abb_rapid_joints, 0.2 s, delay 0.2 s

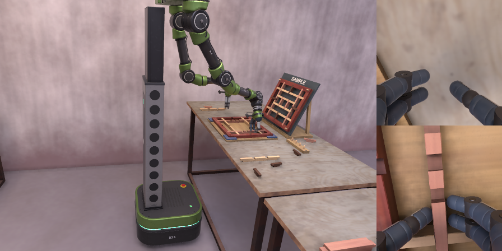R joints -17 28 43 -35 -85 -67, 575 -125 15, -3 6 -100, -2 100 6, 15, tips 0 -15 143, 12 17 146, -12 17 146. L joints 2 6 84 -37 -74 -110, 529 302 73, 0 0 -100, 39 92 0, 23, tips 0 21 145, 12 -19 146, -12 -20 147. Torso joints 774. Base. Camera -296 -1723 677, 23 91 -34, 97 -22 5
T_ROB_R: MoveAbsJ [-17.1,28.3,42.5,-34.8,-84.9,-66.8], vmax, fine, tool0;
T_ROB_R: g_MoveTo 14.9;
T_ROB_R: Set_thumb [0.0,-15.0,143.1];
T_ROB_R: Set_index [11.5,17.0,146.4];
T_ROB_R: Set_middle [-11.5,17.0,145.7];
T_ROB_L: MoveAbsJ [2.1,5.9,84.1,-37.3,-73.9,-109.9], vmax, fine, tool0;
T_ROB_L: g_MoveTo 22.9;
T_ROB_L: Set_thumb [0.0,20.6,145.4];
T_ROB_L: Set_index [11.5,-19.2,146.4];
T_ROB_L: Set_middle [-11.5,-19.6,146.7];
Set_torso [773.6];
Set_base [0.0,0.0,0.0];

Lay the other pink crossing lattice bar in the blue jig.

T_ROB_R: MoveAbsJ [-16.9,25.9,49.2,-34.8,-88.2,-69.8], vmax, fine, tool0;
T_ROB_R: g_MoveTo 23.1;
T_ROB_R: Set_thumb [0.0,-21.9,145.2];
T_ROB_R: Set_index [11.5,17.2,145.9];
T_ROB_R: Set_middle [-11.5,17.4,145.6];
T_ROB_L: MoveAbsJ [5.6,5.1,85.3,-37.3,-74.5,-109.7], vmax, fine, tool0;
T_ROB_L: g_MoveTo 23.5;
T_ROB_L: Set_thumb [0.0,21.0,145.3];
T_ROB_L: Set_middle [-11.5,-19.0,146.7];
Set_base [-0.1,-0.2,0.0];
